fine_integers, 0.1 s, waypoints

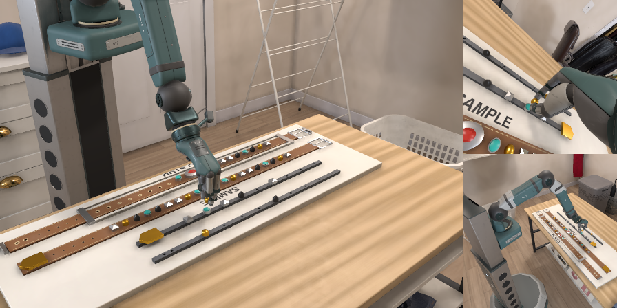R 624 -245 787, 2 -1 -100, 91 -42 2, 4, tips 15 33 124, 16 60 126, 6 44 68. Base. Camera 1165 -978 1382, -48 74 -47, 84 55 0
62425,-24501,78696,26307,16842,147,387,1500,3294,12446,1596,5985,12571,627,4379,6827,0,0,0

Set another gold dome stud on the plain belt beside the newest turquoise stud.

55268,-22085,78600,26188,17180,80,68,1597,3813,12332,1660,5577,12404,619,4369,6802,-4,0,-2
